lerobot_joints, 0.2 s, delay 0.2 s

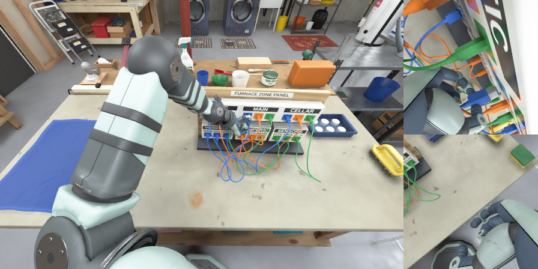R joints 152 55 37 83 74 -50 -8, 464 -333 347, -20 80 -57, 58 -37 -72, 20, tips 14 17 90, 14 62 92, 5 37 62, -8 34 56. L joints 128 8 -2 97 -35 3 146, 628 117 203, 78 -63 -7, 13 6 99, 3, tips 14 -27 91, 18 -47 93, 6 -38 53, -8 -37 46. Torso joints 827. Base. Head 31 49. Camera 122 39 677, 56 34 -75, 52 -86 0
{"right_j1.pos": 152.3, "right_j2.pos": 55.0, "right_j3.pos": 37.1, "right_j4.pos": 83.4, "right_j5.pos": 74.0, "right_j6.pos": -49.6, "right_j7.pos": -7.9, "right_grip.pos": 25, "right_thumb_x.pos": 13.8, "right_thumb_y.pos": 16.9, "right_thumb_z.pos": 90.2, "right_index_x.pos": 13.7, "right_index_y.pos": 61.8, "right_index_z.pos": 91.7, "right_middle_x.pos": 5.4, "right_middle_y.pos": 36.8, "right_middle_z.pos": 62.2, "right_ring_x.pos": -8.1, "right_ring_y.pos": 33.8, "right_ring_z.pos": 55.7, "left_j1.pos": 128.2, "left_j2.pos": 7.9, "left_j3.pos": -2.2, "left_j4.pos": 96.8, "left_j5.pos": -34.6, "left_j6.pos": 2.9, "left_j7.pos": 145.6, "left_grip.pos": 4, "left_thumb_x.pos": 14.0, "left_thumb_y.pos": -26.5, "left_thumb_z.pos": 90.6, "left_index_x.pos": 17.9, "left_index_y.pos": -46.9, "left_index_z.pos": 92.7, "left_middle_x.pos": 5.7, "left_middle_y.pos": -37.6, "left_middle_z.pos": 52.6, "left_ring_x.pos": -8.3, "left_ring_y.pos": -36.5, "left_ring_z.pos": 46.5, "t1.pos": 826.6, "forward.pos": 0.0, "left.pos": 0.0, "turn_left.pos": 0.0, "pan.pos": 31.1, "tilt.pos": 48.8}

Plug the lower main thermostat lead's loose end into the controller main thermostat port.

{"right_j1.pos": 152.3, "right_j2.pos": 55.0, "right_j3.pos": 37.1, "right_j4.pos": 83.4, "right_j5.pos": 74.0, "right_j6.pos": -49.6, "right_j7.pos": -7.9, "right_grip.pos": 24, "right_thumb_x.pos": 13.8, "right_thumb_y.pos": 16.7, "right_thumb_z.pos": 90.2, "right_index_x.pos": 13.9, "right_index_y.pos": 61.5, "right_index_z.pos": 91.9, "right_middle_x.pos": 5.4, "right_middle_y.pos": 36.8, "right_middle_z.pos": 61.5, "right_ring_x.pos": -8.1, "right_ring_y.pos": 33.8, "right_ring_z.pos": 55.8, "left_j1.pos": 127.7, "left_j2.pos": 8.3, "left_j3.pos": -2.3, "left_j4.pos": 95.3, "left_j5.pos": -34.7, "left_j6.pos": 1.9, "left_j7.pos": 145.9, "left_grip.pos": 0, "left_thumb_x.pos": 15.2, "left_thumb_y.pos": -35.5, "left_thumb_z.pos": 86.5, "left_index_x.pos": 17.4, "left_index_y.pos": -37.1, "left_index_z.pos": 87.4, "left_middle_x.pos": 5.7, "left_middle_y.pos": -37.6, "left_middle_z.pos": 52.5, "left_ring_x.pos": -8.3, "left_ring_y.pos": -36.6, "left_ring_z.pos": 46.4, "t1.pos": 826.6, "forward.pos": 0.1, "left.pos": 0.1, "turn_left.pos": 0.0, "pan.pos": 31.0, "tilt.pos": 48.8}
